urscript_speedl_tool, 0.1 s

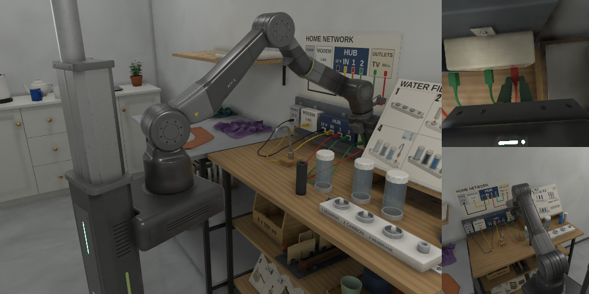R 526 435 1223, 32 93 17, 47 0 -88, 14. Base. Camera 1344, -1 33 94, 100 3 0

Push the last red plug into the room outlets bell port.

speedl(in_tool([0.000, 0.000, 0.000, 0.00, 0.00, 0.00]), a=5)
rq_move(191)
set_base([0.000, 0.000, 0.00])
